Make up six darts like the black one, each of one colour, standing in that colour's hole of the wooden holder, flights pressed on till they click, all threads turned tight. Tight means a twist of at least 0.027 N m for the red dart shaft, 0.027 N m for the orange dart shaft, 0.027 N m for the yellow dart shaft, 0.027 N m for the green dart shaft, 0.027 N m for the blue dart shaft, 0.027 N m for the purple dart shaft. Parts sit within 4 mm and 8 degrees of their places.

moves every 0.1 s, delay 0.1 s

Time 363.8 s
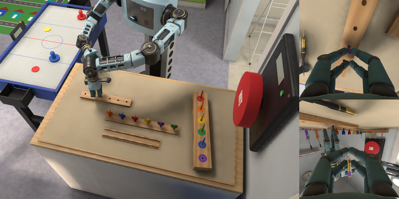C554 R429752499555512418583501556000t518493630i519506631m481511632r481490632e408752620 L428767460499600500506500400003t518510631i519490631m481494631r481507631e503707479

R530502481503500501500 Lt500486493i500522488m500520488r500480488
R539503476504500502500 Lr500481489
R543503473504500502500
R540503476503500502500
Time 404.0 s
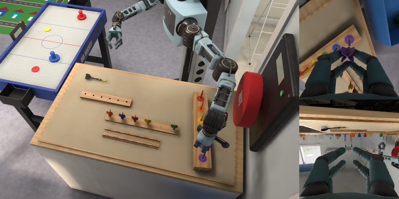C554 R446752544492519402600500492015t518484631i519516631m481516631r481484631e501748655 L560740367500600500435500424000t518506630i519490631m481496630r481505630e587696438

L500505499502500495500t500469478i500546456
L500507498502500495500
L500507499
L501508500
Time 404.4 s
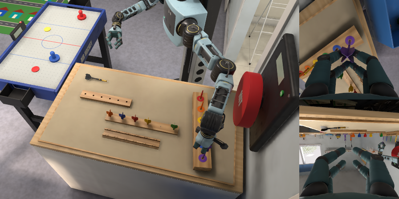C554 R446752544492519402600500492015t518484631i519516631m481516631r481484631e501748655 L560742367505600502435505424000t518506630i519490631m481496630r481505630e584696437

L501510501
L501513501
L501515500
L501516499
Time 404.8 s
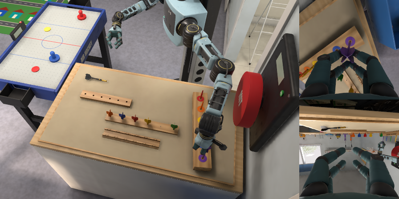C554 R446752545492518402600500492015t518484631i519516631m481516631r481484631e501748655 L560744367506600502435506424000t518506630i519490630m481496630r481505630e583697437

Lt500468476i500545459
L501512498
hold
hold
